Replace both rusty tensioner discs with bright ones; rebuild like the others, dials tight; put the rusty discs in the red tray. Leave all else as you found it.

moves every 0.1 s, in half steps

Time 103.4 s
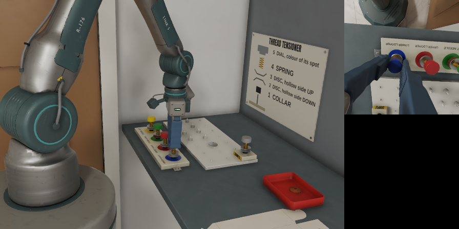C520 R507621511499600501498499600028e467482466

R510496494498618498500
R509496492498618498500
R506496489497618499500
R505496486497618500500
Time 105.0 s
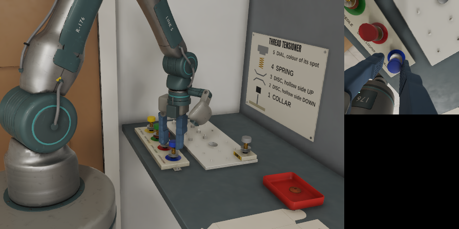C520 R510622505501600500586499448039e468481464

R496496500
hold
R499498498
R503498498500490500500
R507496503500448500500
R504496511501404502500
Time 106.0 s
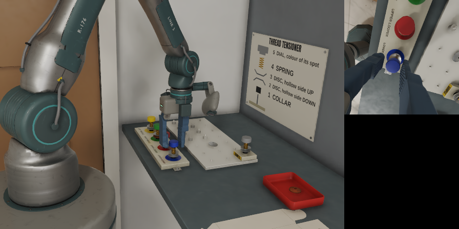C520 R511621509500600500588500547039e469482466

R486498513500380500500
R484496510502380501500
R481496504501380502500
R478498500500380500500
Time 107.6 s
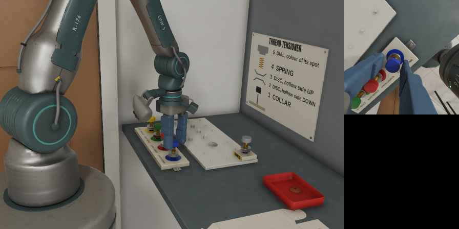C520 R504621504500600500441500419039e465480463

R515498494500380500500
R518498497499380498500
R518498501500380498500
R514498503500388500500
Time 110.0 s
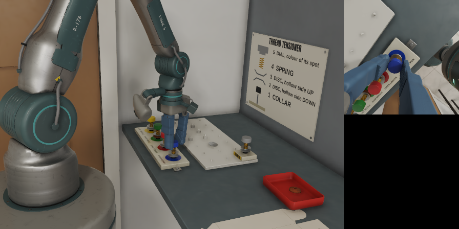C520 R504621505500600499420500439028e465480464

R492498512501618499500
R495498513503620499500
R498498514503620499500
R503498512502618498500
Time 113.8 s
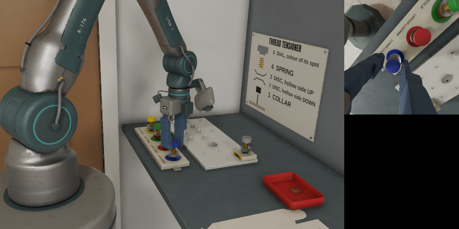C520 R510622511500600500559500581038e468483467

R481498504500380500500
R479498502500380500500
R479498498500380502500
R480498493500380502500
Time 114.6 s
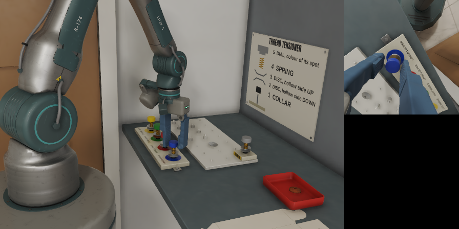C520 R503622509501600500408500539038e465481466

R496496480500380500500
R498498480500380500500
R503498480500380500500
R509498484498380499500
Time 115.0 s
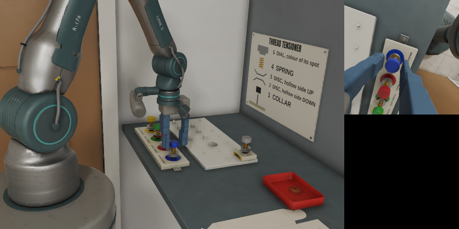C520 R503622505500600501412501453038e464480463

R512498486498380499500
R513498488499380502500
R514498492498380501500
R516498497500380500500
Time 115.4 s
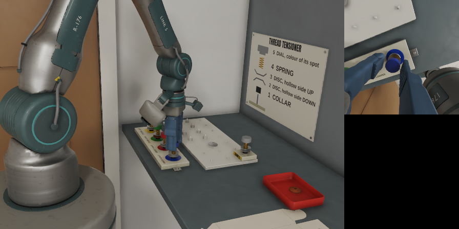C520 R506622503500600500482500402038e466480463

R516496501500380500500
R516496503500388500500
R507498506501428498500
R498498508
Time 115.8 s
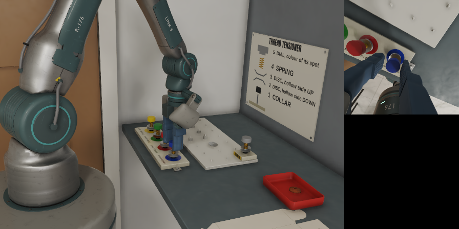C520 R509622504500600500554500416038e468481463

hold
hold
R497498501500500500461
hold
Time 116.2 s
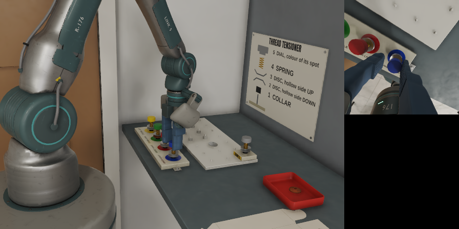C520 R509622504500600500555500417038e467481464

hold
hold
R497496501500506500500
R494496498502530501500
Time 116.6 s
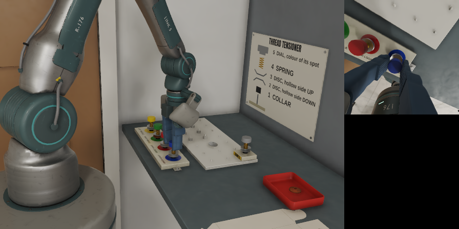C520 R509622504501600499552499414027e467481464

R490496496503560499500
R488496498503590499500
R485496499502610501500
R484496501502616500500
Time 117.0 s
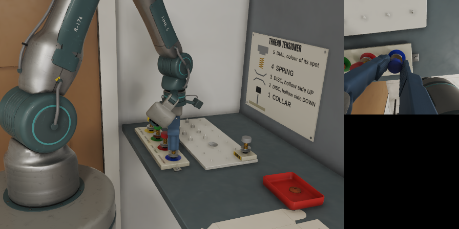C520 R506622504501600500485500401027e466480463

R484496505502618500500
R488496508502618499500
R489496508502618499500
R491496511502618499500
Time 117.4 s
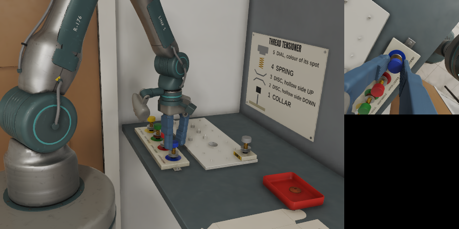C520 R504622505500600499414500449027e465480464

R493496512503618500500
R497496512503618499500
R500496512502618498500
R502496512502618498500
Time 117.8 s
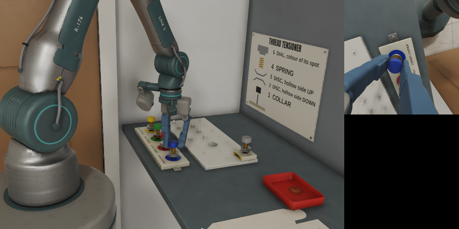C520 R504622508500600500406500534027e465481465

R505496511501618498500
R508496507501618497500
R509496505500618497500
R510496503500618497500
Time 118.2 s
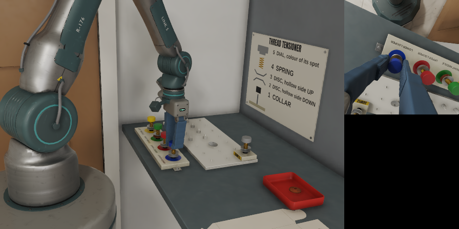C520 R506622511499600501466499594027e466482466

R512496499499618497500
R511496496499618498500
R510496494498618498500
R508496490498618498500
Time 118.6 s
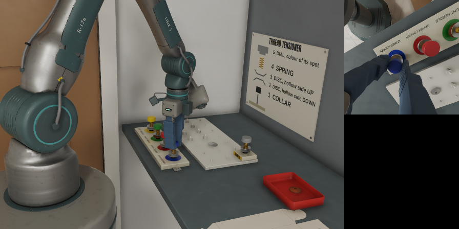C520 R509622510500600501551499586027e468482466

R508496488497618499500
R505496486497618500500
R502496486497618500500
R498496486497618501500
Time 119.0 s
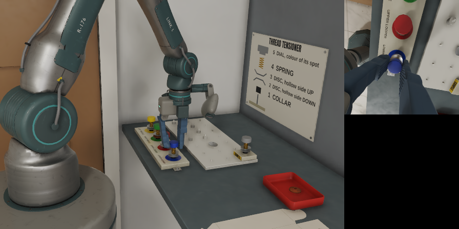C520 R510622508501600501599499516027e468482465

R496496484498614501500
R495496488498600500500
R492496491498578500500
R494496494498544501500
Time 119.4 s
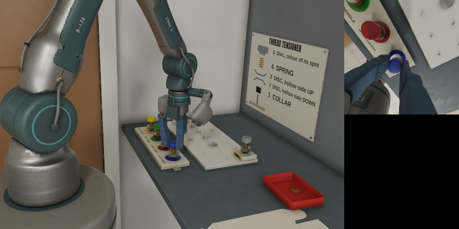C520 R510622505501600500587499451027e468481464

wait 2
R497496499500500500500
hold
R497496499500498500511
hold
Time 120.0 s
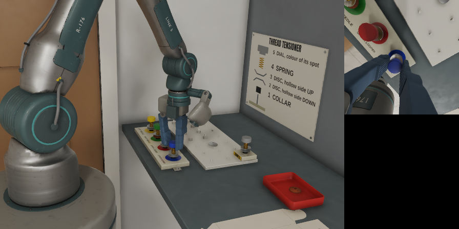C520 R510622505501600500586499449027e468481464

hold
hold
hold
R499496498
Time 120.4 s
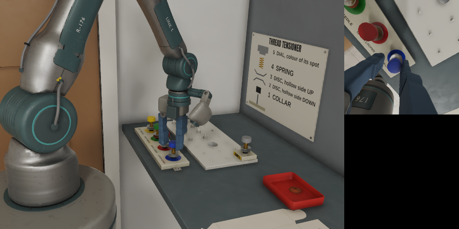C520 R510622505501600500586499449038e468481464

R503496498500492500500
R507496503500452500500
R504498511501406502500
R501498517501384502500
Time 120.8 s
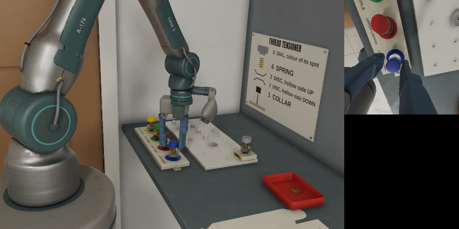C520 R511622507500600500600500493038e469482465

R497498517500382500500
R493498516500382498500
R488498515500380500500
R485496512500380500500
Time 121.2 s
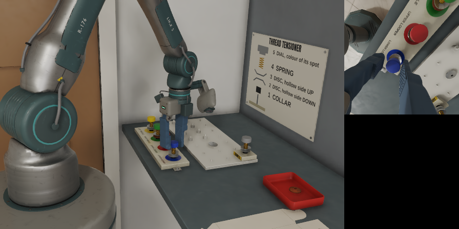C520 R510622511500600499568500573038e469483467

R484498510502382501500
R481498504501382502500
R481498502500380500500
R479496498500380500500
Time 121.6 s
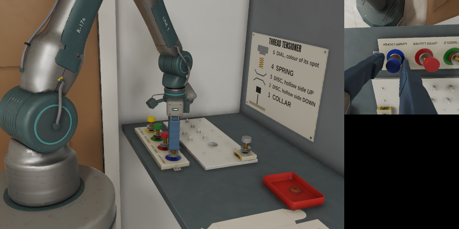C520 R506622512501600500486500599038e467482468

R480496493500382502500
R482498489501382502500
R484498487502382501500
R487498484500380500500
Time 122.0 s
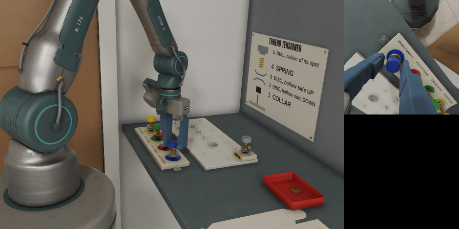C520 R503622510501600500415500552038e465481466

R491498482500380500500
R495498480500382500500
R500498480498382500500
R502498482498380500500
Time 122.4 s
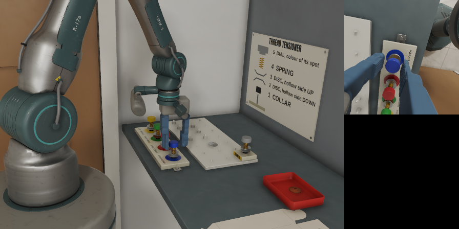C520 R503622506501600500406501466038e464480464

R506498483500380502500
R511498483499382502500
R513498487500382500500
R515498493500380500500
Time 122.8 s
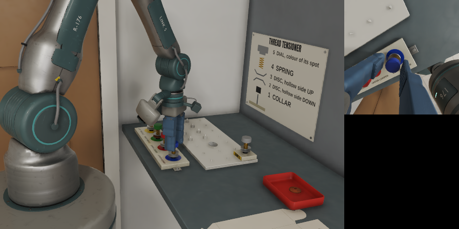C520 R505622503500600500467500406038e465480463

R518496496500380500500
R518496500500382500500
R514498502500390498500
R505498505500430498500
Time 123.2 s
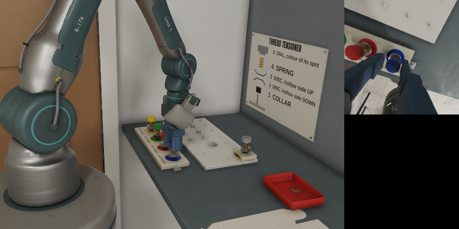C520 R509622503500600500547500412038e467481463

R497496507500474500500
hold
R496498502
hold
hold
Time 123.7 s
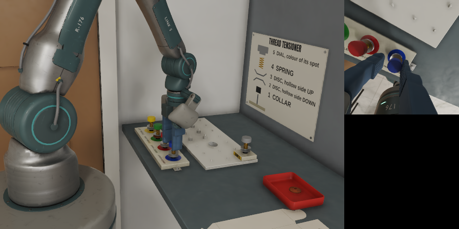C520 R509622504500600500551500414038e468481464

R497498501501500498462
hold
hold
hold
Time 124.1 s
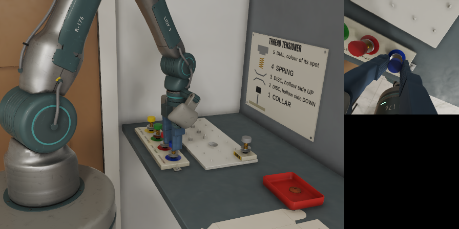C520 R509622504501600500551500414028e467481464

R497498501500510500500
R496498500500524500500
R492498498502548501500
R489498499500578500500
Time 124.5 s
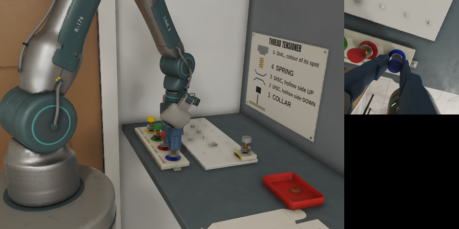C520 R508622504500600500527500404028e467481463

R487498500500600500500
R486498502502612500500
R486498504502616498500
R487498507502616500500
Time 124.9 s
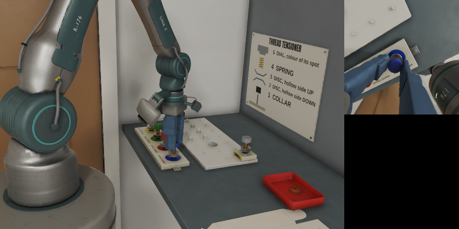C520 R505622504501600499447500415028e466480464

R489498510502614499500
R490498510502616499500
R494498511503616500500
R496498512503614499500
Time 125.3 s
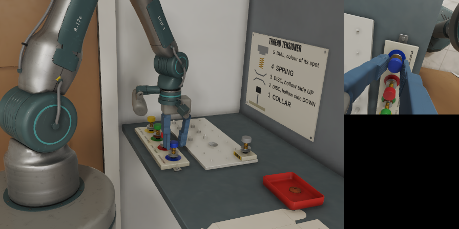C520 R503622507500600499401500484028e465480465

R499498510502614499500
R501498510502616498500
R506498509502616498500
R507498508501616497500
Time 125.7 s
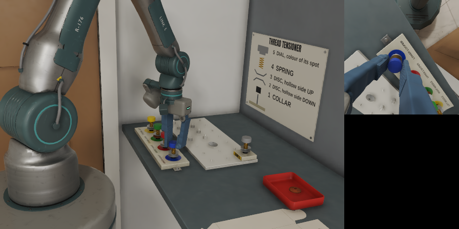C520 R504622510499600500424499564028e466481466

R509498506501616497500
R510498504500616497500
R510498499499616497500
R511498498499614497500
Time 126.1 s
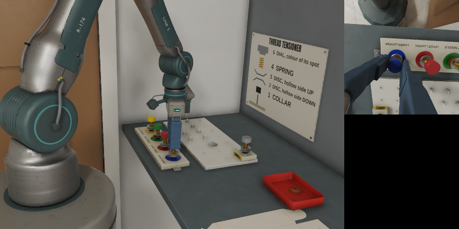C520 R507622511500600501499499600028e467482467

R511498495498614500500
R509498491498616498500
R507498489497616499500
R505498488497614499500
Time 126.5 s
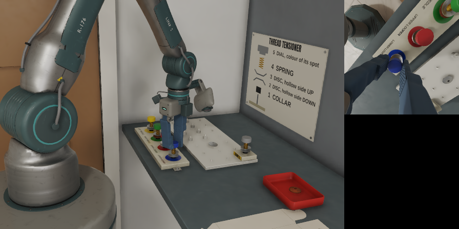C520 R510622510501600501575499566028e468482466

R502498487499616501500
R500498486500618500500
R498496484500616500500
R495496483498610502500
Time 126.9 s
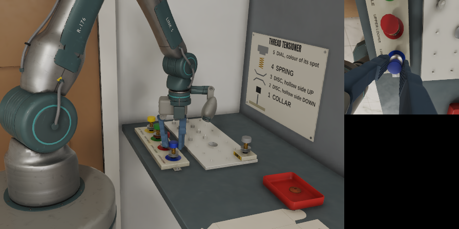C520 R511622507501600501599499489027e468482465

R494496486498592502500
R494496489500566502500
R493496492501540502500
R493496495500520500500
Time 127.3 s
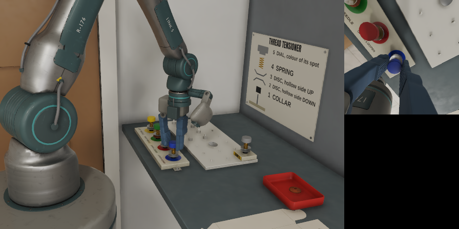C520 R510622505501600500587500450028e468482464

hold
hold
R496496498500502500511
hold
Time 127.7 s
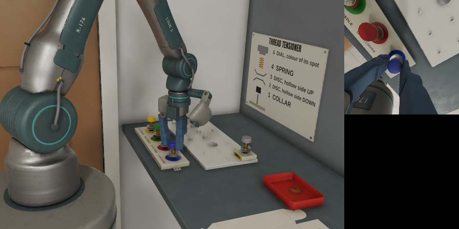C520 R510622505501600500586499449033e468482464

hold
R496496500
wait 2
R500496500
R503494498
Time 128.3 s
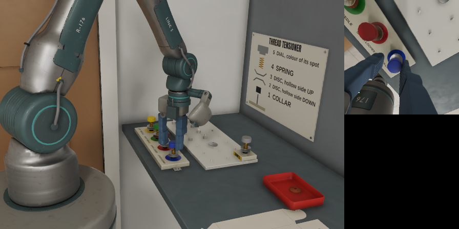C520 R510622505501600500586499449039e468481464

R502488496
R499478498
R496464505500498500500
R492454514500496500500
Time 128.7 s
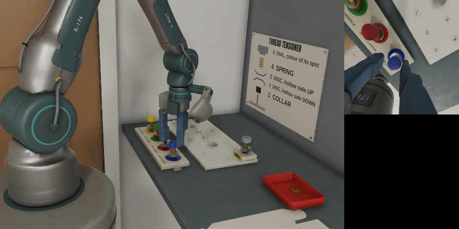C520 R510618505501600500586500449039e466480462

R485460537500492500500
R476474562500488500500
R471488583500482500500
R467496592500480500500
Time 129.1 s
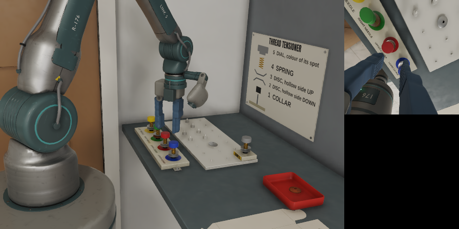C520 R506612518501600500590499457039e463480465

R464500595501480502500
R465500594501480502500
R471504580500482500500
R477508561502486499500
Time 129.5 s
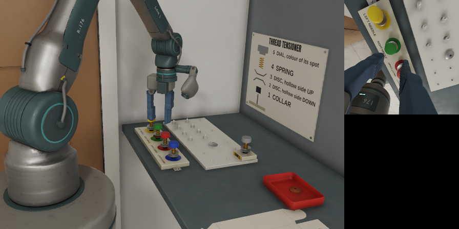C520 R499613538501600499596499471039e462485477

R484510536503492501500
R492508515
R499504502
hold
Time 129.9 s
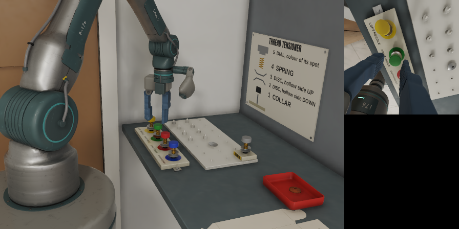C520 R497615543500600500597500474039e462487480

hold
R499504498
R500512500
R500522500
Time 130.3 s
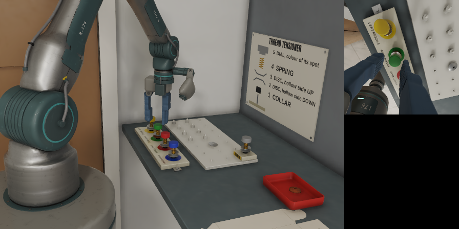C520 R498617543500600500597500474039e462488481

R500526500
R498524499
R498516499
R496506499
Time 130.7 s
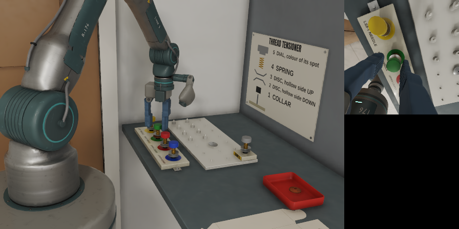C520 R498622543500600500597500474039e464490484

R492500500500498500461
hold
hold
hold
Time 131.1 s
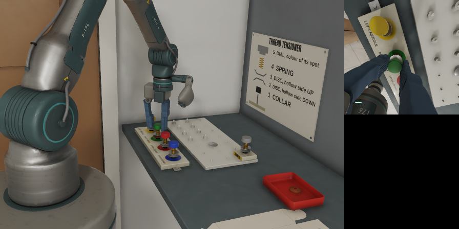C520 R497622543500600500597500475028e464490484

R498498501502496499500
R499498502500470500500
R498498507500440500500
R496498511500410500500
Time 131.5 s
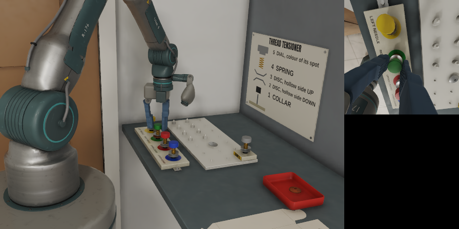C520 R497622544501600500600499497028e464490484

R494498512500392500500
R492498511500384502500
R490498509501382503500
R486498507501382503500
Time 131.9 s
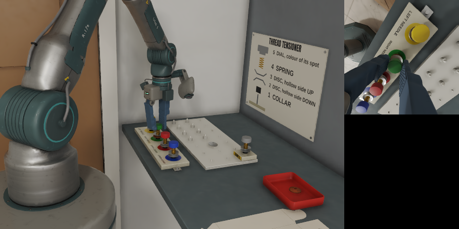C520 R496622547501600500569499572028e463491486

R486498505500382503500
R484498500498382501500
R485498499498382501500
R485498495498382502500
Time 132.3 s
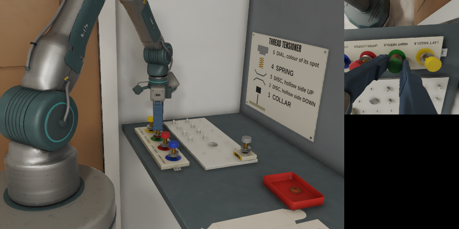C520 R493622548501600501488500599028e462490486

R487498492498382502500
R489498490497382501500
R490498486499382502500
R493498485499382501500
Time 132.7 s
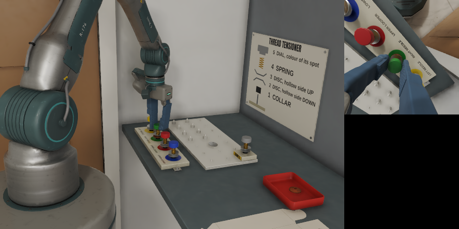C520 R490622546501600501416500554028e460489485

R495498484498382501500
R499498485498382501500
R502498486498382500500
R505498486498382500500
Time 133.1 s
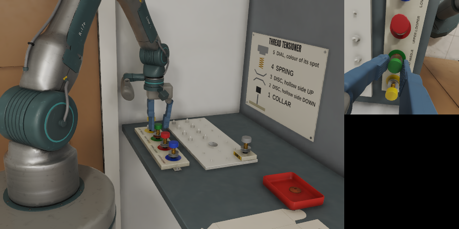C520 R490622543500600501405500470028e460488483

R508498488498382499500
R510498490498382499500
R512498492499382499500
R514498495499382498500
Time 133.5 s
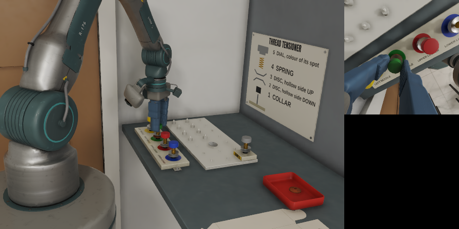C520 R492622541500600501463501407028e461488482

R513498499499382498500
R512498502500382498500
R512498505500386500500
R509498505500400500500
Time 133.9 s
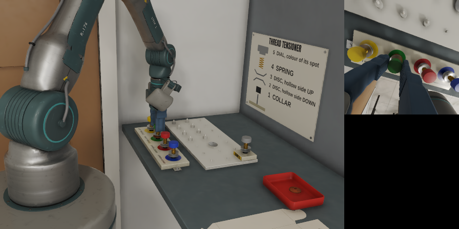C520 R495622541500600500547500412028e463489482

R506498506501422498500
R502498504500456497500
hold
hold
